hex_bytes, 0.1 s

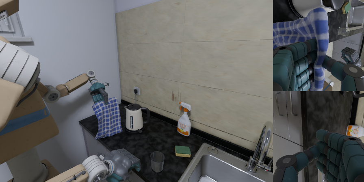R -49 596 514, 44 65 62, 45 -76 47, 0, tips 0 -9 176, 43 5 182, 14 5 182, -14 5 182, -43 5 182. L -263 438 957, 48 75 -45, 55 -66 -52, 0, tips 0 14 176, 43 -8 182, 14 -8 182, -14 -8 182, -43 -8 182. Camera 1515, -1 34 94, 100 3 0

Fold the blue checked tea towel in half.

800800800800800800FFF8007BA82080081A80E80082180E80082180E80081A80E82885979C7CC807802FFF800800800800800800800800800800800800800800800
